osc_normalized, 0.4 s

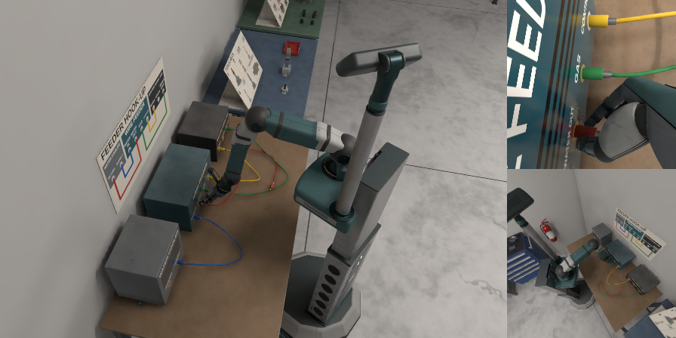R 529 307 911, 34 76 -55, 19 -63 -76, 4, tips 13 35 124, 15 64 125, 7 45 62. Base. Camera -338 1058 2438, 41 -52 -75, -76 -64 4

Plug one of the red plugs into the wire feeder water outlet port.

[-0.013, -0.010, 0.002, 0.000, 0.000, 0.000, 0.51, 0.005, -0.087, 0.001, -0.001, 0.060, 0.001, -0.003, 0.002, 0.042, 0.000, 0.000, 0.000]
